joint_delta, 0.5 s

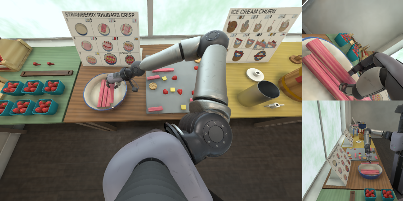R joints 104 45 56 114 -46 -3 -47, 461 43 90, 16 38 -91, 31 85 42, 11, tips 13 22 105, 13 53 105, 6 38 53, -8 36 48. Torso joints 712. Base. Head -26 67. Camera 103 -27 580, 35 -17 -92, -44 -90 0

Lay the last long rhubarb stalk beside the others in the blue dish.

R515469466496517558523489t501512497i502488496m500500500r500500500 B500500500 E500499
